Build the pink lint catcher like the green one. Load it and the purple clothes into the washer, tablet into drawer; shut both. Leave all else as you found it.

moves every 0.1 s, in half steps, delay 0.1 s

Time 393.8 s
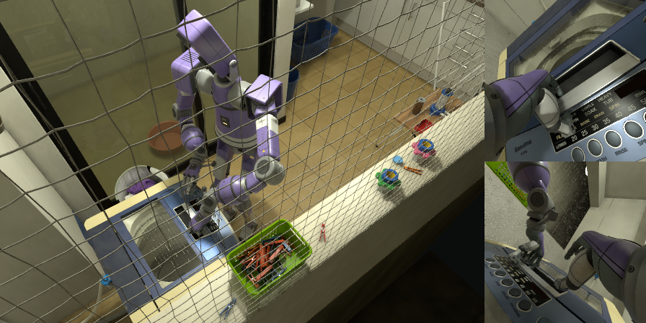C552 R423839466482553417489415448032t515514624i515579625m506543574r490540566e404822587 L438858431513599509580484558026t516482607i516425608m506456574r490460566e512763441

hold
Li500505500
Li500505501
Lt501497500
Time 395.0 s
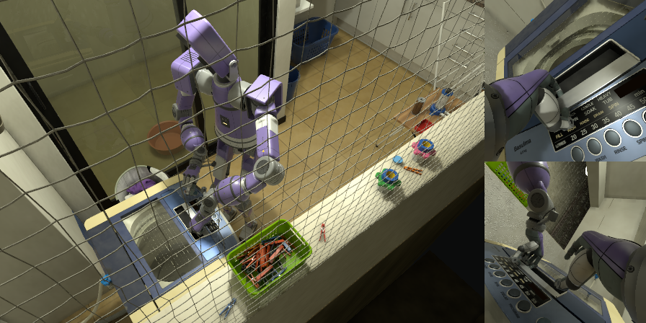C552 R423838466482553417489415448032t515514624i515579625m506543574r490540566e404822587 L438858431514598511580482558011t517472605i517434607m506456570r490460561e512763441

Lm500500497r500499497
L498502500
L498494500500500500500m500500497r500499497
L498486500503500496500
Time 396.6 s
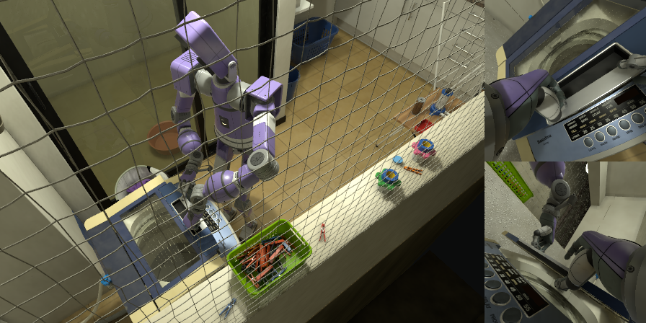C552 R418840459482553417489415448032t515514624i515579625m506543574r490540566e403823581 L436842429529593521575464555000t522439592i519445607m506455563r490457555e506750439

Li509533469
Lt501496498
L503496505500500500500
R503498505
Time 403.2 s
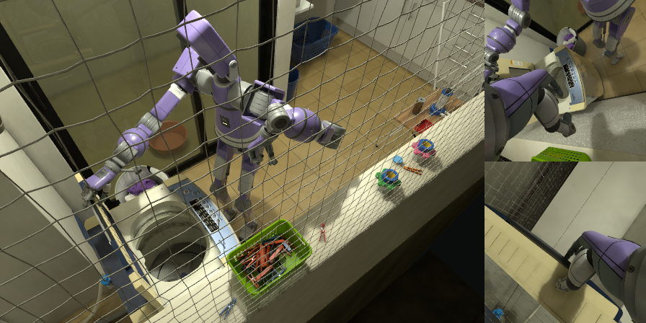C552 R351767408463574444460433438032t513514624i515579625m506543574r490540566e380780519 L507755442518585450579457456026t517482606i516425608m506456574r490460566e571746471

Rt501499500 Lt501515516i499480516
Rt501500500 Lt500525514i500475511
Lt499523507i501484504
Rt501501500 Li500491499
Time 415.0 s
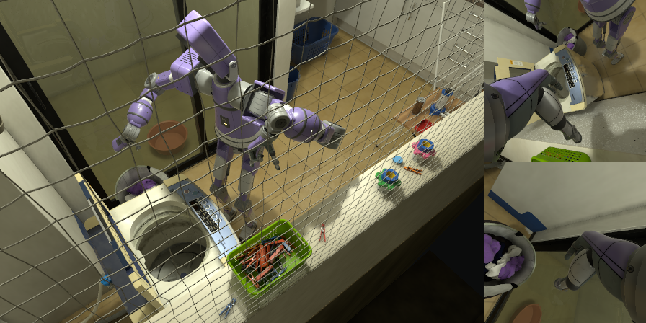C552 R320863557495585552407516466032t515514624i515579625m506543574r490540566e372792606 L507756441518585450579457456071t515512623i515395623m506456574r490460566e571746471

R504536503502500498500e494528499 L498534498502500498500e493538489
R500534500e494532501 L500536500e495544491
R500542502500500500500e496540501 L500544500e497550493
R500550500e498548500 L500550500e498554498
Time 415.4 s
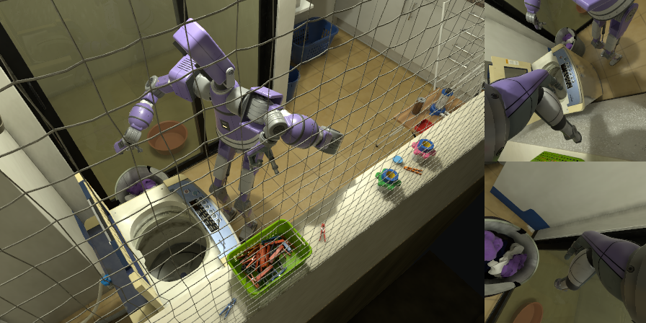C552 R321870558497584554408518466032t515514624i515579625m506543574r490540566e372797606 L506763441519585451579457456071t515512623i515395623m506456574r490460566e570753469

R498552498e500550498 L500552500500500500500e502552502
R498548500e498546500 L502548502e500548500
R500542500e498542502 L502542500e498548498
R500542500e498542502 L500542500e498546498
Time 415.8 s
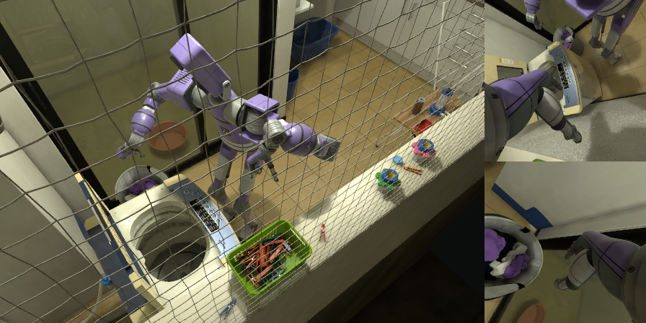C552 R321881558497584554408518466032t515514624i515579625m506543574r490540566e372807606 L507774441519585451579457456071t515512623i515395623m506456574r490460566e570764469

R498540498e498542500 L500540500e498544500
R498536498e498540500 L500538502e498542500
R498538498e500542500 L502538502e500542502
R500540500e502542502 L502538500e500542502
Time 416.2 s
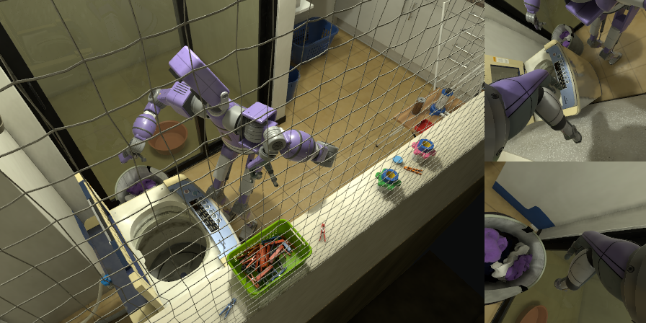C552 R321890558497584554408518466032t515514624i515579625m506543574r490540566e371816606 L507783441519585451579457455071t515512623i515395623m506456574r490460566e569774468

R500542500e502544500 L500542500e501542504
R500540500e502542500 L500540500e501540504
R498538498e502540500 L500538500e501538504
R500538500e504542501 L500538500498500500500e501536506
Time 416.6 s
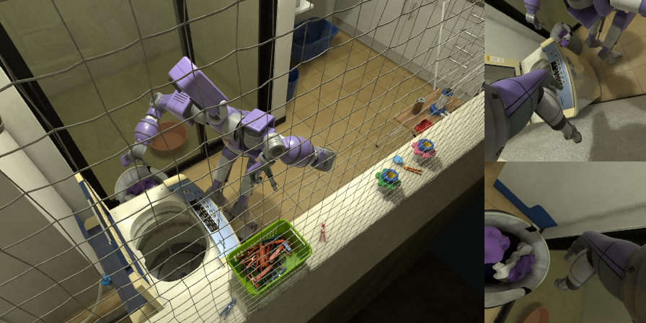C552 R321898558497584554408518466032t515514624i515579625m506543574r490540566e371825606 L507791441519585451579457456071t515512623i515395623m506456574r490460566e569782469

R500538500e504542501 L500538500e503536507
R500538500e504540501 L500538500e503536508
R498538498498500502500e504540501 L500540500e503534508
R500538498e504540501 L500540500e503534508
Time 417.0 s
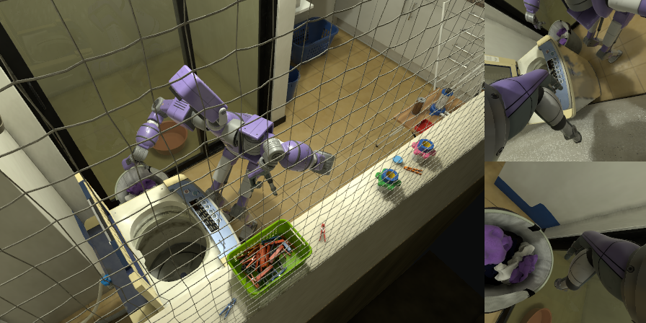C552 R321906558497584554408518466032t515514624i515579625m506543574r490540566e372834606 L507799441519585450578456456071t515512623i515395623m506456574r490460566e570790470

R500542500e504542499 L500540500e504532513
R500542500e504544499 L500540500e504532513
R498542500e504546499 L500542500e502534512
R500544498e505550497 L500546500500500502500e504538513
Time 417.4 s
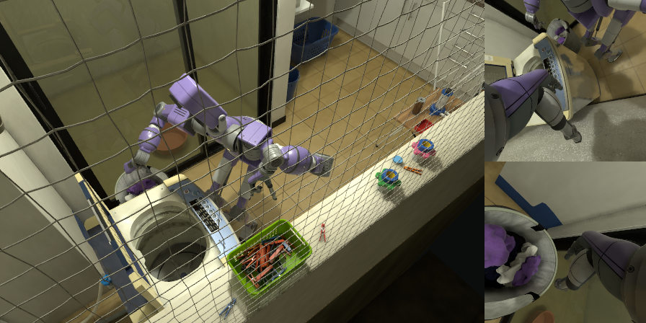C552 R321915558496585553407517466032t515514624i515579625m506543574r490540566e373843606 L507808441519585451578456456071t515512623i515395623m506456574r490460566e571796473

R500546500e507548497 L500546500e504538515
R500542500e507544497 L500542500e502532512
R500536500e504540499 L500536500e501528510
R500538500e504542499 L500538500e501528510
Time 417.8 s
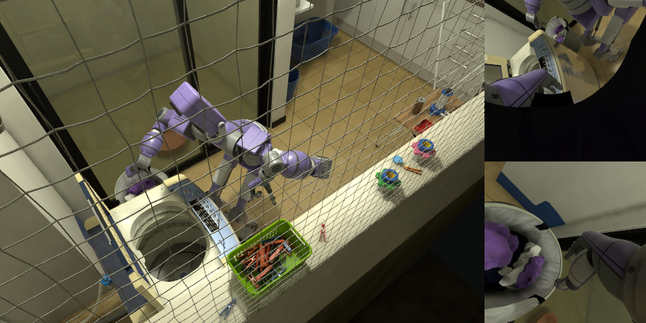C552 R321924558496585553407517466032t515514624i515579625m506543574r490540566e374853606 L507817441518585450579457456071t515512623i515395623m506456574r490460566e571804475

R500540500e504544499 L500540500e500530512
R498544500e507548497 L500544500e502532514
R498542500e507548497 L500540500e500530514
R500540500e508548499 L500540500e500532514
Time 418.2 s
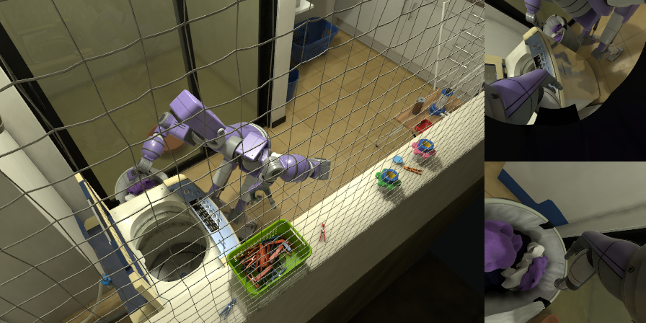C552 R320933557496585553407517466032t515514624i515579625m506543574r490540566e375862605 L507826441519585450579457456071t515512623i515395623m506456574r490460566e571810478

R500536498e508548501 L500536500e499534510
R500528498e508542501 L502528500e497532508
R500522500e510536499 L502522502e499520508
R500512500e512526500 L500514502e501508510
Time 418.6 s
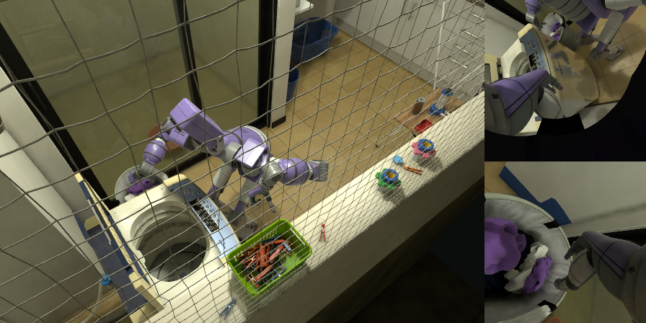C552 R320940557496585553408517466032t515514624i515579625m506543574r490540566e377872605 L507833441518585450579457456071t515512623i515395623m506456574r490460566e571817480

Re510514499 L500506500e501498510
hold
hold
hold
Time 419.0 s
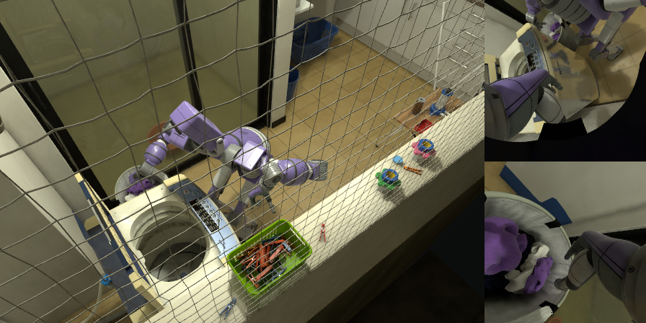C552 R320941557496585553408517466032t515514624i515579625m506543574r490540566e378876605 L507834442518585450579457456071t515512623i515395623m506456574r490460566e571818482

hold
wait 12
R511510481496496501500
R521518463494492501500
R534528446492486501500 L500500500
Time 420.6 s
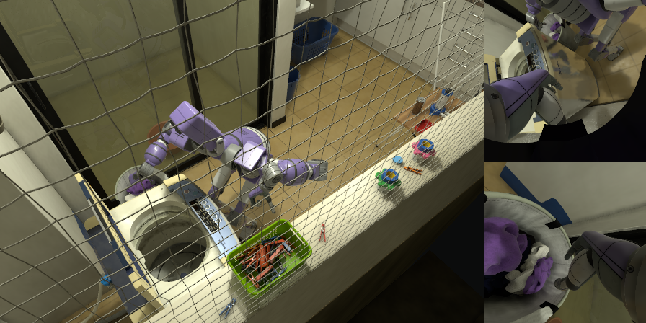C552 R321942556495585552408516465032t515514624i515579625m506543574r490540566e379876605 L507835442518585450579457456071t515512623i515395623m506456574r490460566e571818482

R542534433492482501500
R547538424490480503500
R547538424490482503500
R541542435490484501500
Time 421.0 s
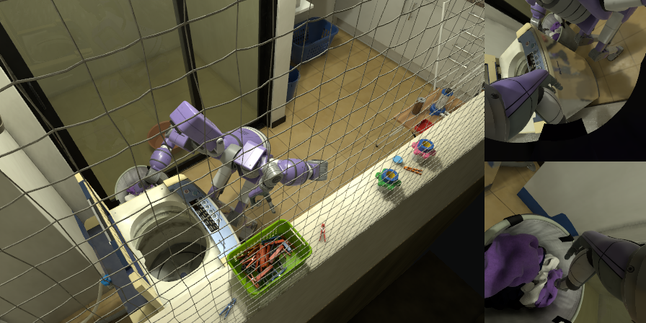C552 R329949542488588546413513453032t515514624i515579625m506543574r490540566e382883600 L507835442519585450579457456071t515512623i515395623m506456574r490460566e571818482

R534548444490484501500
R521550467494488501500
R512554486496494501500e510516485
R504556501498498500500
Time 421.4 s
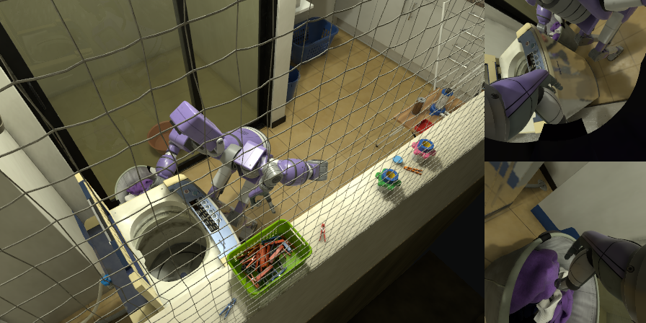C552 R336959531483591539418509443032t515514624i515579625m506543574r490540566e386890595 L507835442518585450579457456071t515512623i515395623m506456574r490460566e571818482

R499556510
R494552511
R497542510
R497524506
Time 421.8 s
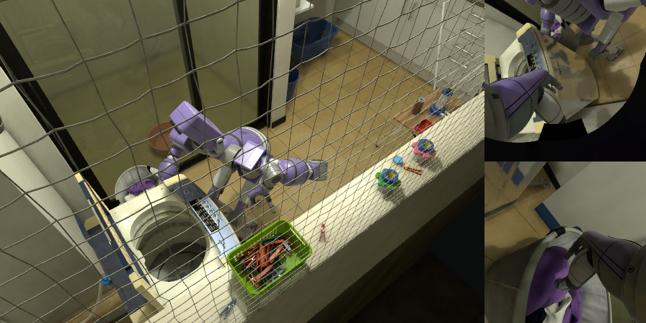C552 R336970532483591538418509443032t515514624i515579625m506543574r490540566e388892592 L507835442518585450579457456071t515512623i515395623m506456574r490460566e571818482

hold
hold
hold
hold
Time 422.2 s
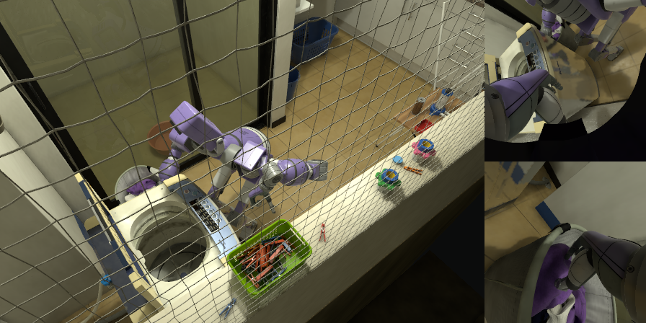C552 R336973533483591538419509443032t515514624i515579625m506543574r490540566e389893591 L507835442518585450579457456071t515512623i515395623m506456574r490460566e571818482

R500504502
R500510502
R500512502
R498512502
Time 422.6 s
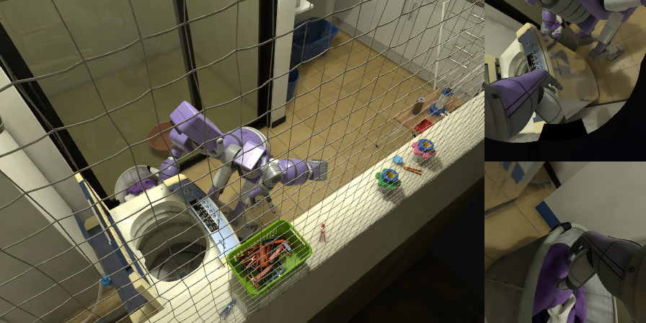C552 R336974533483591538419509443032t515514624i515579625m506543574r490540566e389893591 L507835442518585450579457456071t515512623i515395623m506456574r490460566e571818482

R498510502
R500512502t500502500i500499500
R500512502t500507500i500493500
R500512502t500512500i500488500
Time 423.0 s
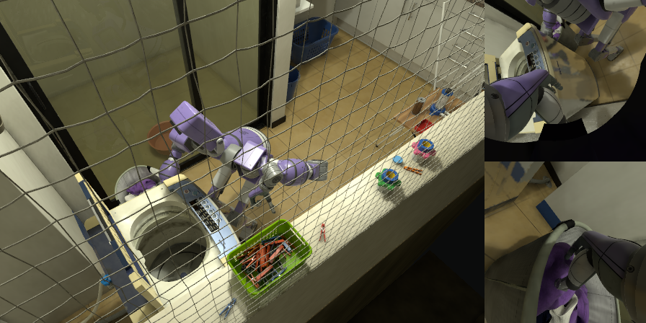C552 R336977533483591538419509443032t515515624i515579625m506543574r490540566e389894590 L507835442518585450579457456071t515512623i515395623m506456574r490460566e571818482

R498510502t500511500i500488500
R500512502t500510500i500489500
R500512502t501517495i502482495m500500499r500500499
R499512504t505539482i508462480m500500497r500500497
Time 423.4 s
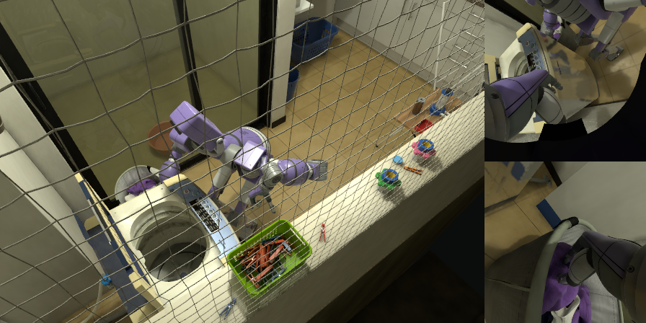C552 R335979534483591538419509443013t515527624i515566625m506543574r490540566e390895589 L507835442518585450579457456071t515512623i515395623m506456574r490460566e571818482

Rt509552464i513451462
R500502500i511459466m500500497r500500497
Ri511458465m500500497r500500497
Rt508544467m500500497
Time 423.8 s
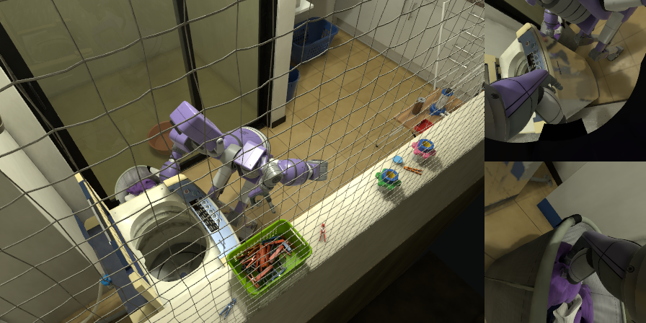C552 R335981534483591538418509443000t516540621i517556622m506543571r490540563e390895589 L507835442518585450579457456071t515512623i515395623m506456574r490460566e571818482

Ri511455464m500500497r500500497
Ri512454463m500500497
Rt508543466i512452462m500500497r500501497
Rm500500497r500501497
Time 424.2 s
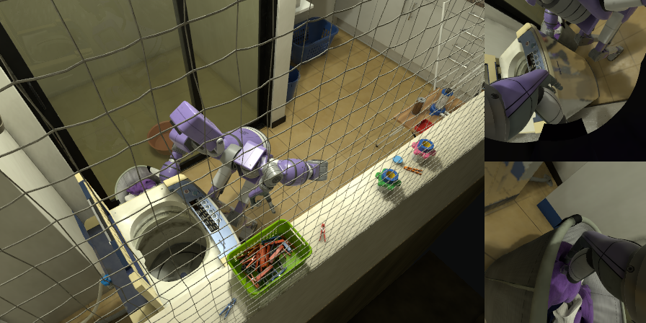C552 R335981534483591538418509443000t516543620i516558622m506544567r490540560e390895589 L507835442518585450579457456071t515512623i515395623m506456574r490460566e571818482

Rm500500497
Rm500501498r500501498
R500498500m500501498
R500478500r500502499
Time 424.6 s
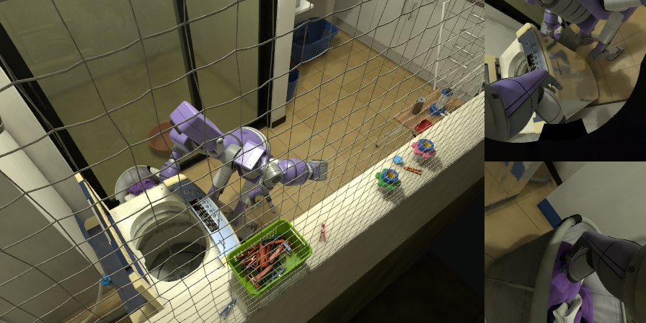C552 R335981534483591538419509443000t516543620i516559623m507544564r490542556e390895589 L507835442518585450579457456071t515512623i515395623m506456574r490460566e571818482

R500454500
R500436500
R500426502e479468533
R498420502500498500500
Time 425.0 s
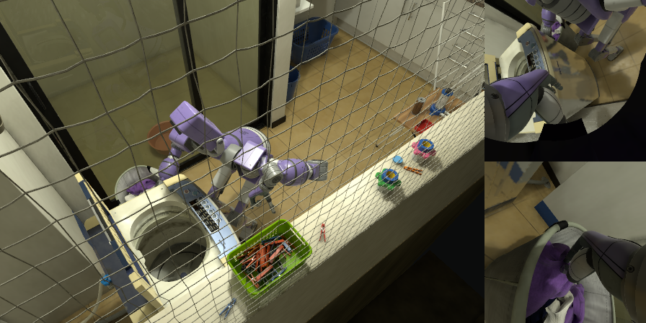C552 R335970534483591538419508443000t516543620i516559623m507545563r490543555e389892593 L507835442518585450579457456071t515512623i515395623m506456574r490460566e571818482

R494420501500496500500
R492416503502492500500
R487410504504488501500
R481404507506484499500
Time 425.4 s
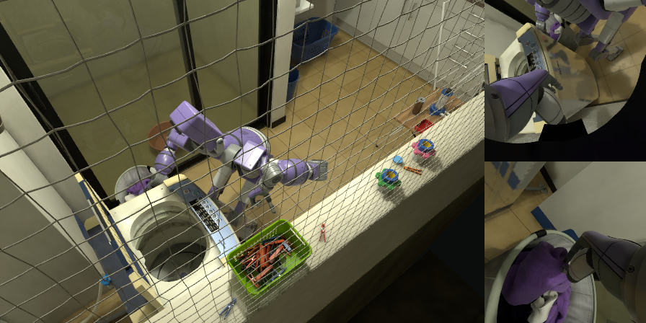C552 R334953535481591537421508439000t516544620i516559623m507545563r490543555e383884600 L507835442519585450579457456071t515512623i515395623m506456574r490460566e571818482

R476400511506480499500
R476398511506478501500e449412531
R476398511508476501500
R475400509508476501500
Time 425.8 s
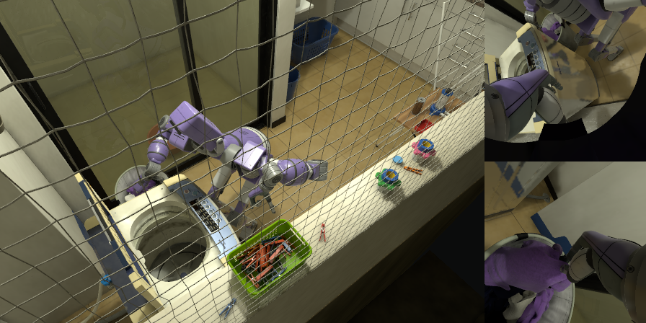C552 R329931537474589538431511428000t516544620i516559623m507545563r490543555e374868607 L507835442519585450579457456071t515512623i515395623m506456574r490460566e571818482

R475400509506476501500
R475400509506478501500
R474404511508478501500
R479420509506482501500
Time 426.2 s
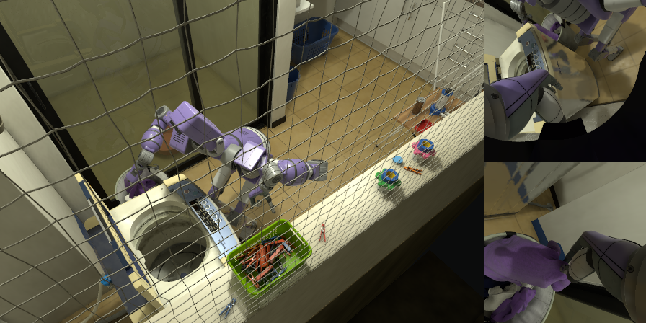C552 R324910538467587537445514418000t516544620i516559623m507545563r490543555e371855612 L507835442518585450579457456071t515512623i515395623m506456574r490460566e571818482

R485440508504486501500
R491468505
R496488501
hold
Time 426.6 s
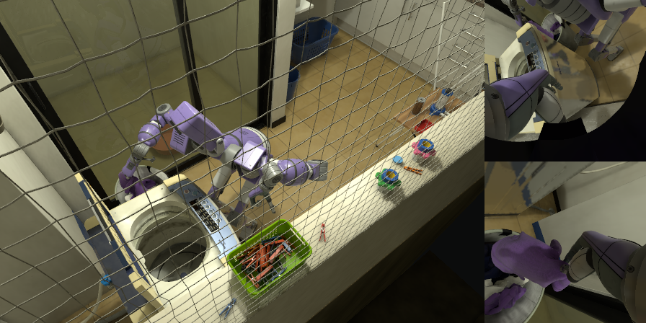C552 R321900539464586536452516414000t516544620i516559623m507545563r490543555e372853614 L507835442518585450579457456071t515512623i515395623m506456574r490460566e571818482

hold
hold
hold
hold
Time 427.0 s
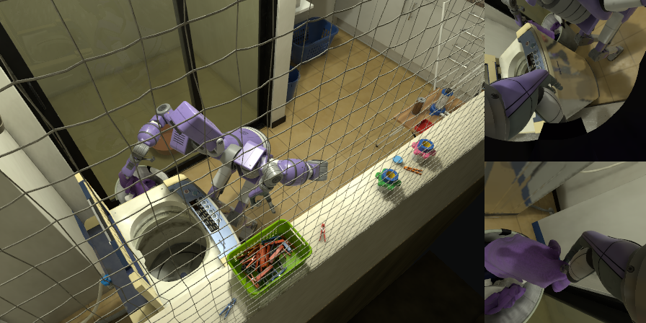C552 R321899539464586536452516414000t516544620i516559623m507545563r490543555e372853614 L507835442518585450579457456071t515512623i515395623m506456574r490460566e571818482

hold
hold
hold
hold
